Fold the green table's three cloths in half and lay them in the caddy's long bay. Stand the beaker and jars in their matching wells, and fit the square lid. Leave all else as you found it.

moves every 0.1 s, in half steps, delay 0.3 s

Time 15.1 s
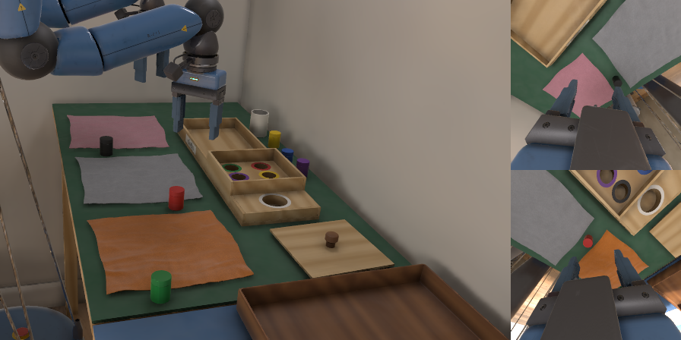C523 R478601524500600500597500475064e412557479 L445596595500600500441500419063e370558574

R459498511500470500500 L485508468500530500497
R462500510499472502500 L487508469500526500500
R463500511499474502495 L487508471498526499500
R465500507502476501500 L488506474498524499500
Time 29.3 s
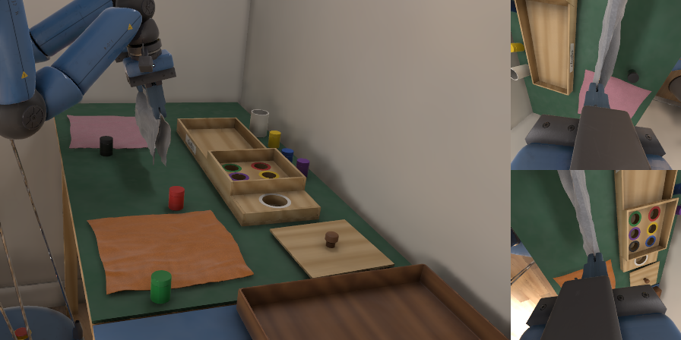C523 R460601546524597509591474533002e407583481 L442601593525597508409526467002e360584572

R525496575503500495500 L525496575503498495500
R523498570503500495500 L522498572503500495500
R520500559502500496500 L520498559
R514498543502500496500 L514496543504500497500
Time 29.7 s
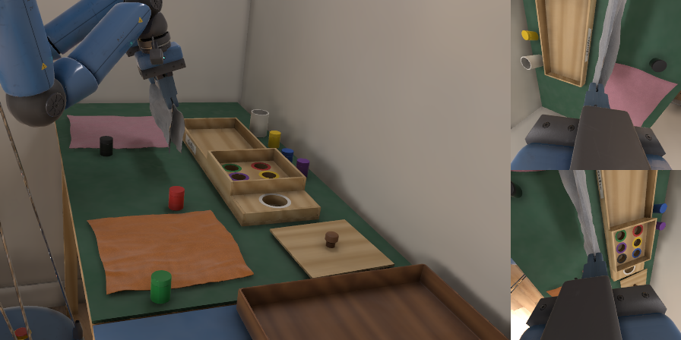C523 R465600562529595510589469533002e412581492 L447600609530595510411532467002e366584573

R507498521 L506496523
R502500505
hold
hold
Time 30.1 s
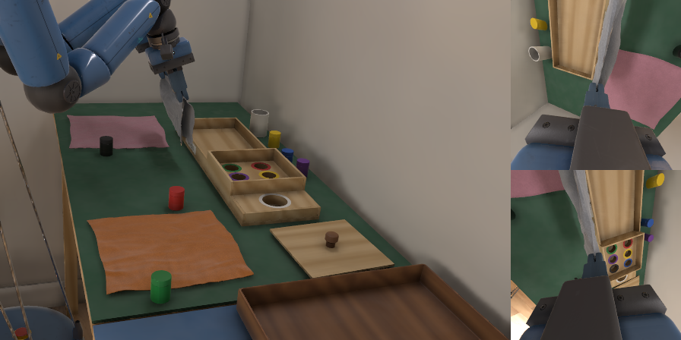C523 R468599574532594512588466532002e417577502 L451599621532594512412534468002e373584578

R501500498 L500500500
hold
hold
hold
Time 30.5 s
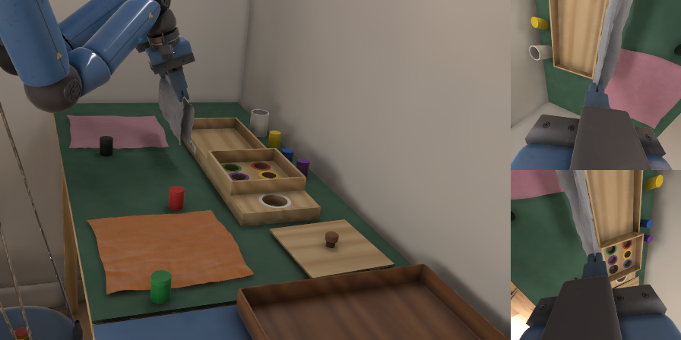C523 R468599574532594512588466532002e417577502 L451599621532594512412534468002e373584578

hold
hold
hold
hold
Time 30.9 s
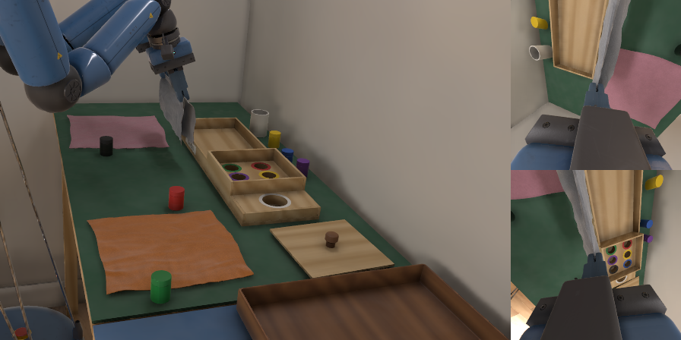C523 R468600574532594512588466532002e417577502 L451599621532594512412534468002e373584578

hold
hold
hold
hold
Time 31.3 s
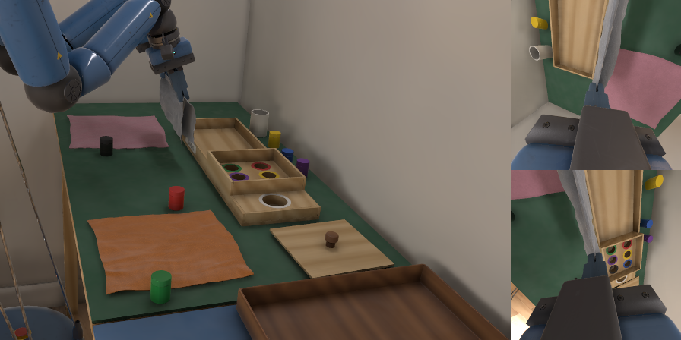C523 R468600574532594512588466532002e417577502 L451599621532594512412534468002e373584578

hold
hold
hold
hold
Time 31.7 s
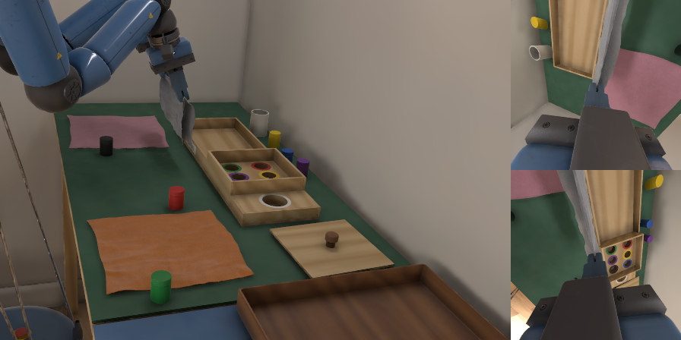C523 R468600574532594512588466532002e417577502 L451599621532594512412534468002e373584578

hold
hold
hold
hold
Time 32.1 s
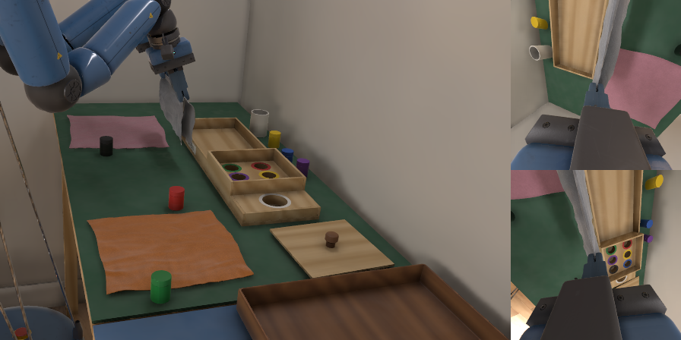C523 R468600574532594512588466532002e417577502 L451599621532594512412534468002e373584578

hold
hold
R519500507 L519500507
R539500515 L539500515
R555500521 L554500522
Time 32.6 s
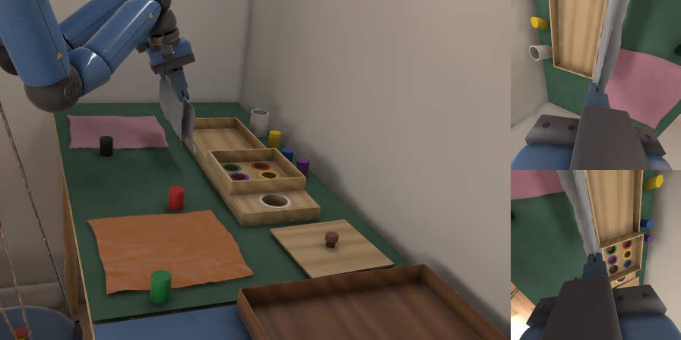C523 R468600574532594512588466532002e417577502 L451599621532594512412534468002e373584578

R562500524500498500500 L561500526
R567500527 L564498528500498500500
R571500529 L567498527
R571498529 L569498528
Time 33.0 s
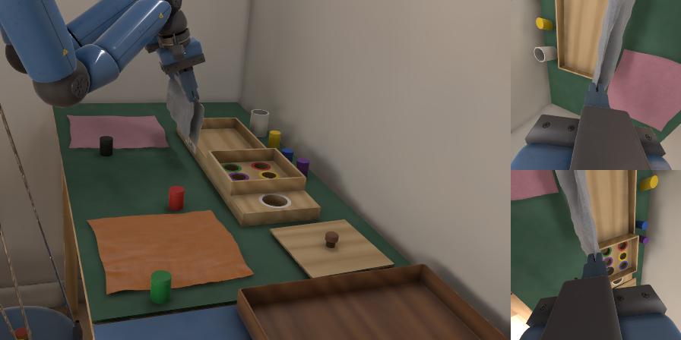C523 R476600577532594512589466532002e421575506 L458599624532594512412534468002e379583581

R569498528 L569498528501500498500
R563498525 L563498527
R558498522 L555498523
R553500520 L553500520
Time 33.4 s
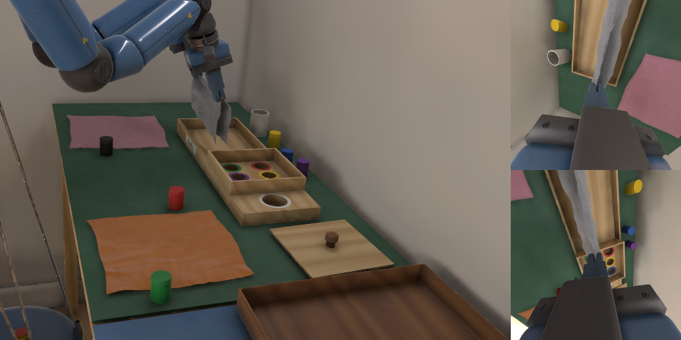C523 R491600583531594512588467533002e430568513 L474599630532594512412534467002e392579588

R551504519 L549504518
R549508518 L547506517
R544510515 L544510515
R534512513 L534512513
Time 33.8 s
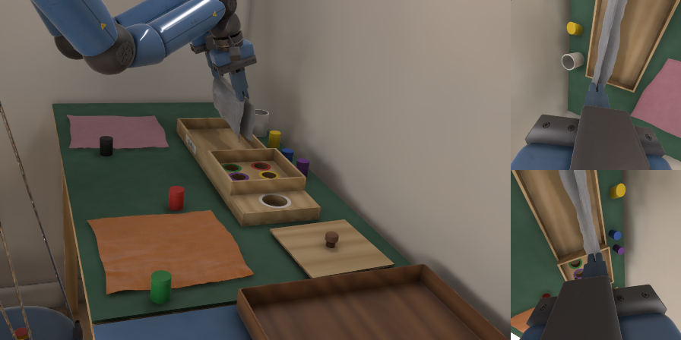C523 R506600589531594512588467533002e440559521 L488600636532594512412534467002e405573594

R522514509 L522514509
R511516505 L509516504
R502518501 L500518500
R498520499 L498520499
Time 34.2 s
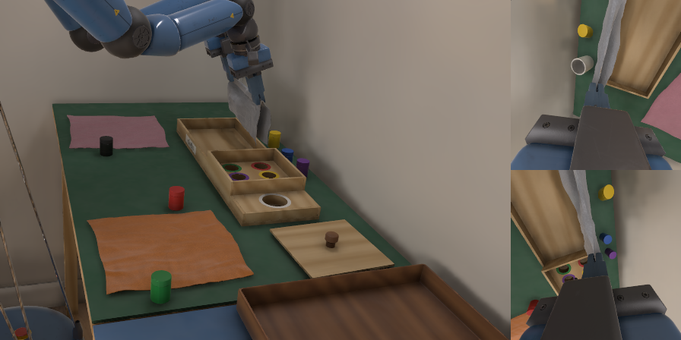C523 R514603592531594512588467533002e444553523 L496602638532594512412534467002e410569596

R498524499 L500524500
R498526499 L500526500
R500526500 L500526500
R500524500 L500524500
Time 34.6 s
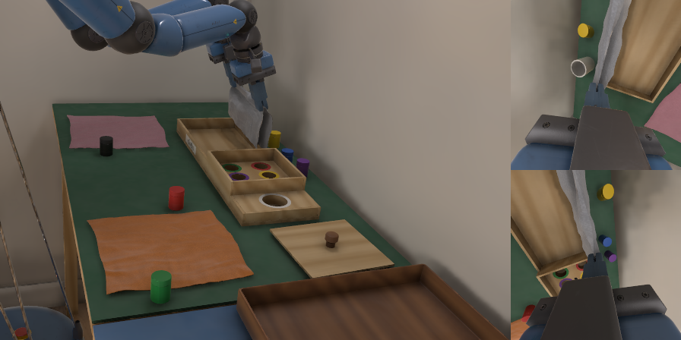C523 R515607592531594512588466533002e445552524 L498607639532594512412534467002e410569596

R498520499 L497520501
R495516497 L494516499
R491514496 L490514497
R486512493 L485512495
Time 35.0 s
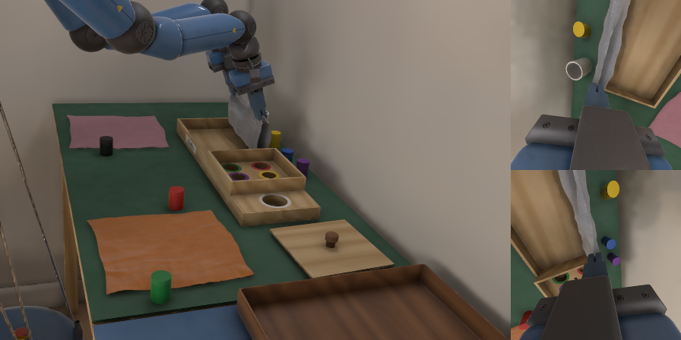C523 R515613592531594512588466533002e445552524 L498613639532594512412534467002e409570596

R482512491 L481510493
R478512491 L479512492
R476514490 L478514491
R476516490 L475516492
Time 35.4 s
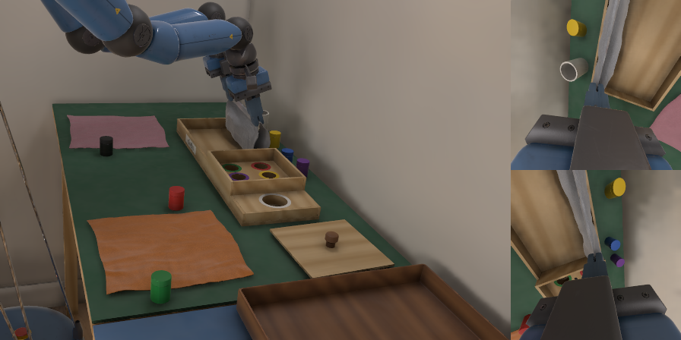C523 R513616591531594512588466533002e443555522 L495616638532594512412534467002e406572594

R475520492 L473520491
R474522489 L473522491
R474522489 L474522489
R478520491 L478518491
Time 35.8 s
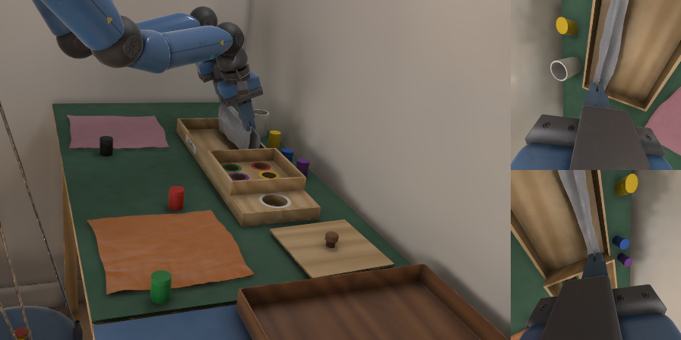C523 R508620589531594512588466533002e439560519 L490619636532594512412534467002e401575592

R483514494 L481516493
R489508495 L490508497
R496502498
hold
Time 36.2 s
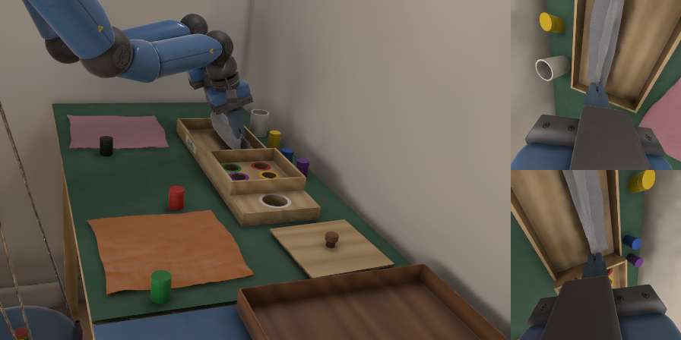C523 R503624588532594512588466533002e436563517 L485624634532594512412534467002e397577590

hold
R500496500 L500498500
R504486500 L504486502
R508472502 L508472502
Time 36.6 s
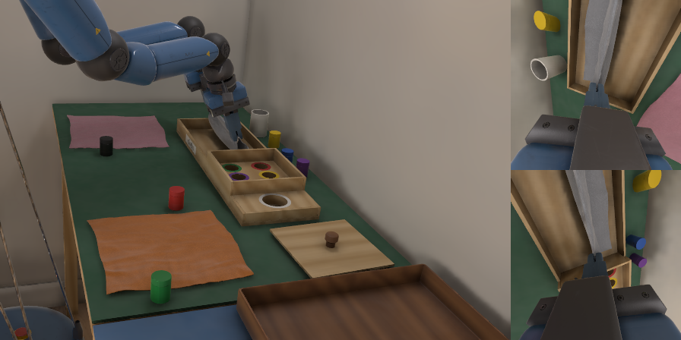C523 R502625587531594512588466533002e435564516 L484625634532594512412534467002e395578589

R510464503 L510462503
R513458504 L512458504
R515456505 L515456505
R518456504 L517458506
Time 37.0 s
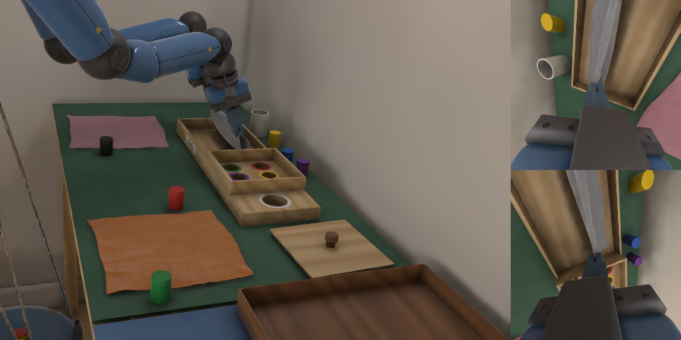C523 R503620588531594512588466533002e436563517 L486620634532594512412534467002e397577590

R520458505 L519458507
R523458507 L522458509
R527466509 L525464508
R529472510 L527474509
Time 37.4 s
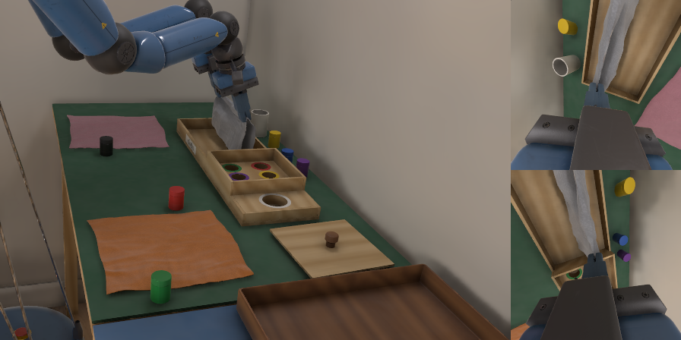C523 R507611589531594512588466533002e439560519 L489610636532594512412534467002e402574592

R529486510 L529486510
R529496510 L530496511
R530500511 L530500513
R529500510 L528500512
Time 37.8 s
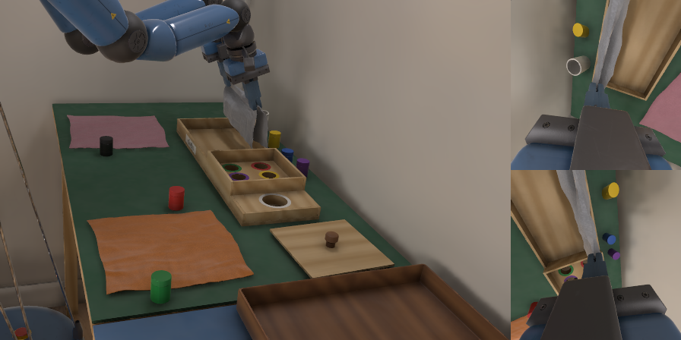C523 R513605591531594512588467533002e444555523 L496604638532594512412534467002e408570595

R521502506 L521502508
R513504504 L515502505
R508506502 L508504502
R502510501 L500510500
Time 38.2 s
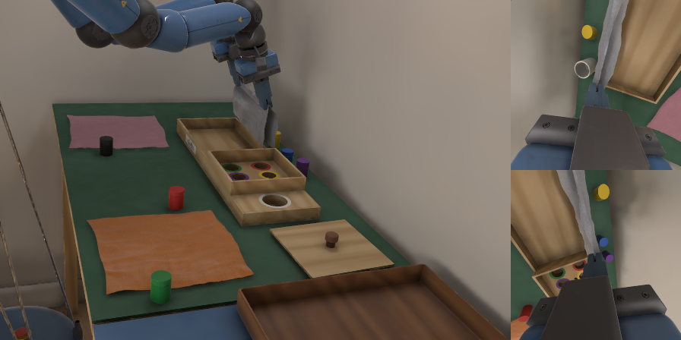C523 R519605593531594512588467533002e447549525 L501605640532594512412534467002e412568597

R498516499 L498518499
R498520499 L497522501
R498524499 L498524499
R498526499 L500526500
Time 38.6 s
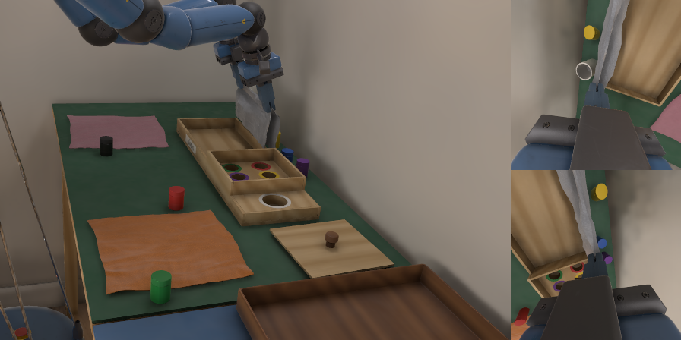C523 R520608593531594512588466533002e449547526 L503607640532594512412534467002e414567598

R498524499 L498524499
R498522499 L496522498
R495520497 L494518499
R491516496 L492516498
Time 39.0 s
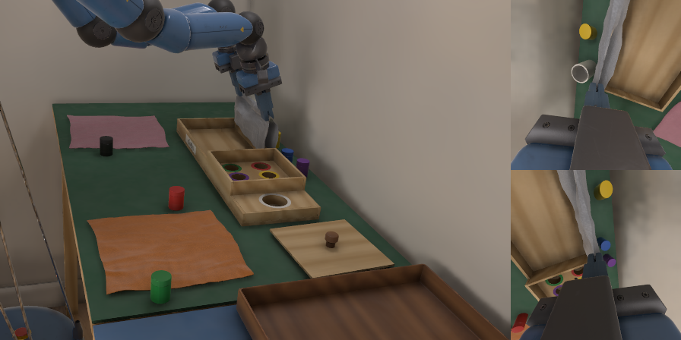C523 R520613593531594512588466533002e449547527 L502612640532594512412534467002e413567597

R485514495 L487516496
R483514494 L481514493
R479516492 L479512494
R478514491 L477516493
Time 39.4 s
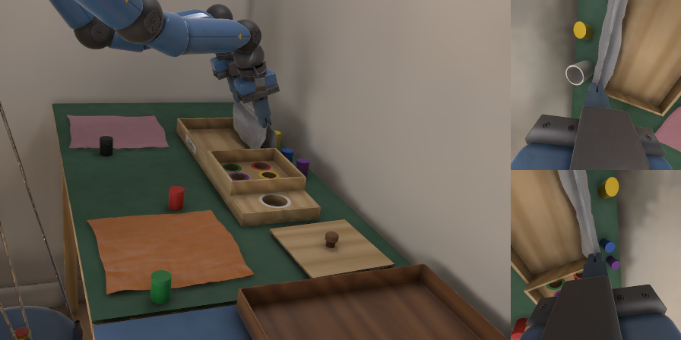C523 R518617593531594512588466533002e449547526 L501617640532594512412534467002e412568597

R476518490 L475518492
R474520489 L471520490
R468522488 L470522489
R466522487 L468522488
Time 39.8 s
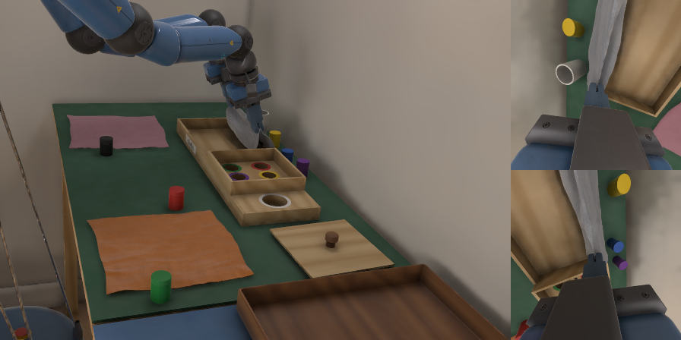C523 R514621591531594512588466533002e445553524 L496620638532594512412534467002e407571595

R470520487 L471518490
R478514491 L478514491
R489508495 L489508495
L496504498
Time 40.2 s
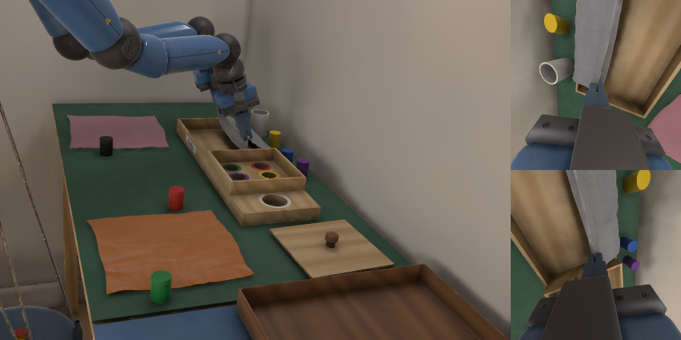C523 R506626588531594512588466533002e439560519 L489626636532594512412534467002e399576591

hold
hold
R500498500
hold
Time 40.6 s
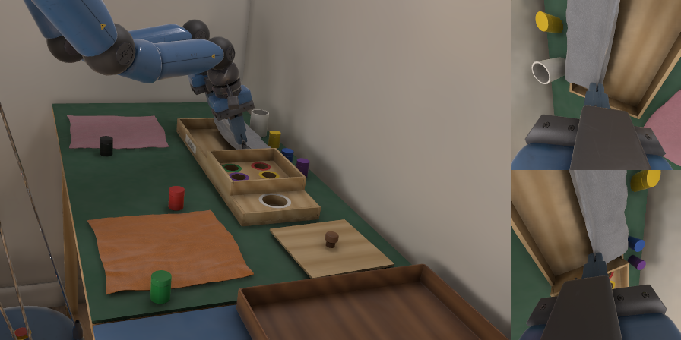C523 R505627588531594512588466533002e437562518 L487627635532594512412534467002e398576590

hold
hold
R495504497 L494504499
R488510496 L488510496
R483514494 L483514494
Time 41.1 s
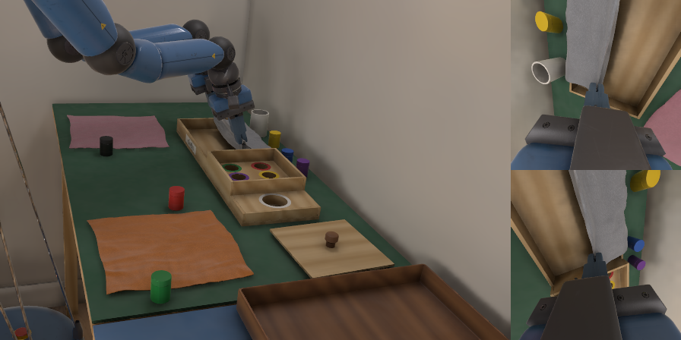C523 R505627588531594512588466533002e437562518 L487627635532594512412534467002e398576590

R479516492 L481516493
R479518492 L479518492
R481518493 L481518493
R481518493 L481518493
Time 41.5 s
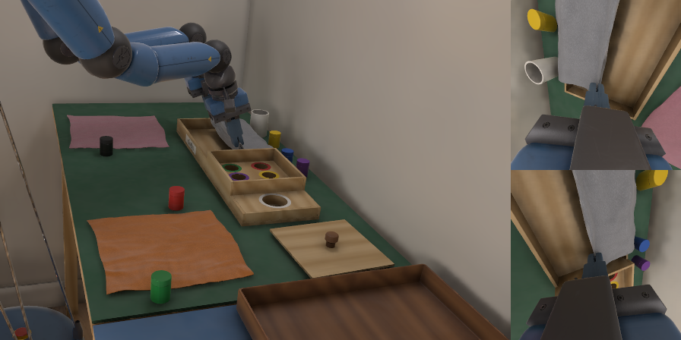C523 R501630587531594512588466533002e435564517 L484630634532594512412534467002e395578589

R481516493 L480516495
R481516493 L482514496
R484514492 L485514495
R486512493 L485512495
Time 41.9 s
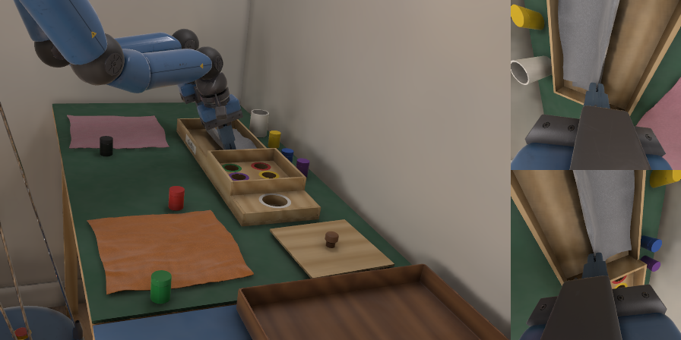C523 R498634586531594512588466533002e433566515 L481633632532594512412534467002e392579587

R485514495 L483514494
R485514495 L485514495
R487510496 L488510496
R491508496 L490508497
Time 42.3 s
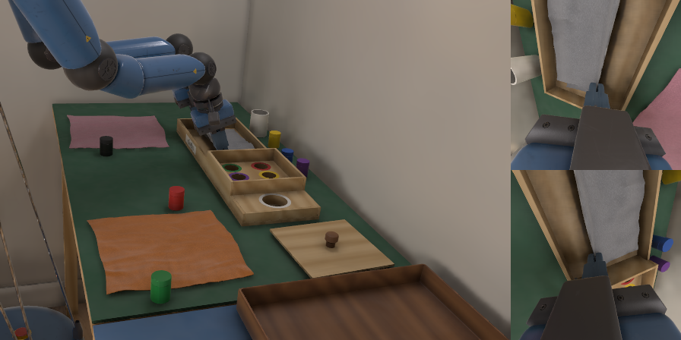C523 R494638584531594512588466533002e430569512 L476637631532594512412534467002e387581585

R493508496 L490508497
hold
hold
hold
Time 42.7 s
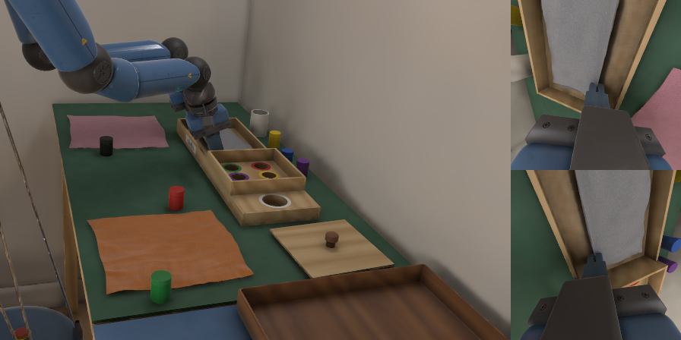C523 R491640583531594512588466533002e428570511 L474639630532594512412534468002e385581584

hold
R500498500498500499510 L500500500500498500510
R500498500498500499507 L500500500500498500507
hold
hold
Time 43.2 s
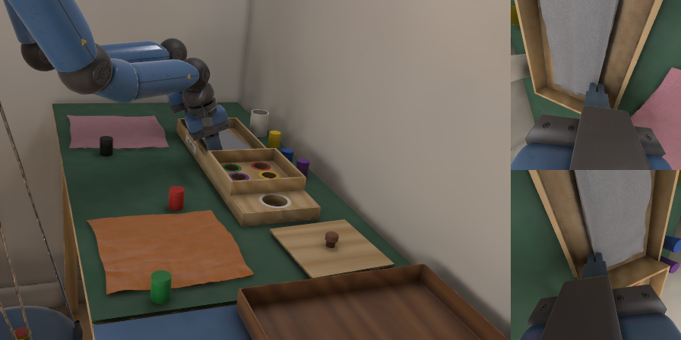C523 R491640583531594512588466533002e428570511 L474639630532594512412534467002e385581584

hold
hold
R498500499502500501506 L500498500500500500506
hold
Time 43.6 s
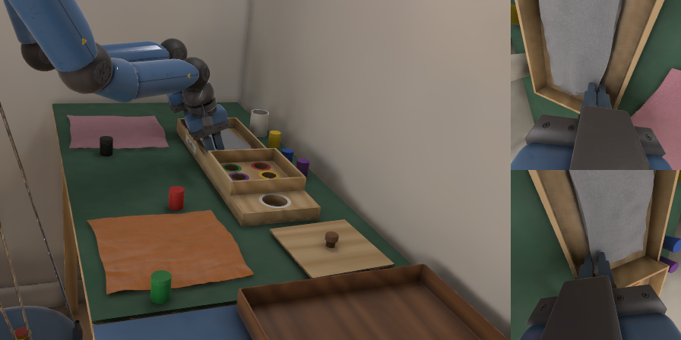C523 R491640583532594511588466533009e428570512 L474639630532594512412534467009e385581584

hold
L500500500
hold
hold
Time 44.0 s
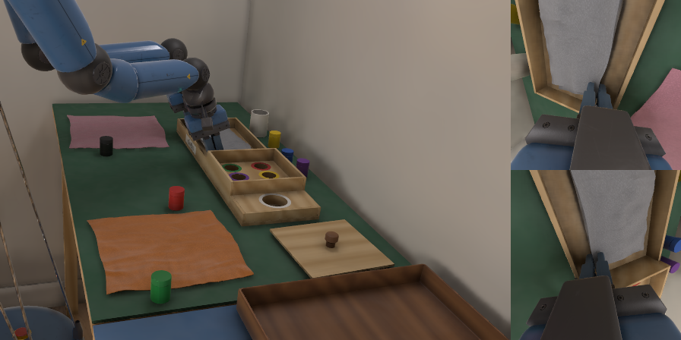C523 R491640583531594512588466533010e428570511 L474639630532594512412534467010e385581584

hold
R502498501 L500498500
R502496501 L500496500
R501496498 L500496500
R499490497 L500490500
R496478498499500502500 L496478498499500502500
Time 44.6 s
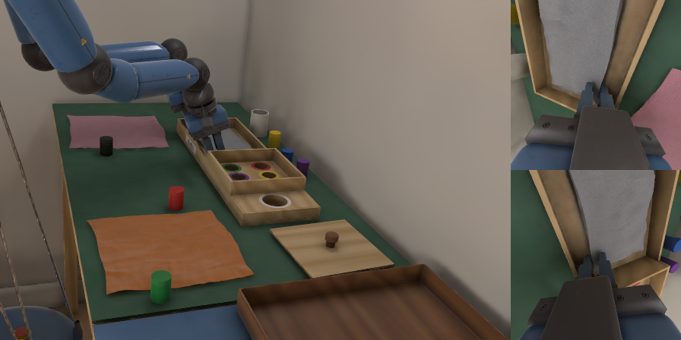C523 R491640583531594512588466533015e428570511 L474639630532594512412534467015e385581584

R494466499498500504500 L493466496498500504500
R490456497496500507500 L490456497498500508500
R490454497496500507500 L490454497498500508500
R493458496497500505500 L493460496497500505500
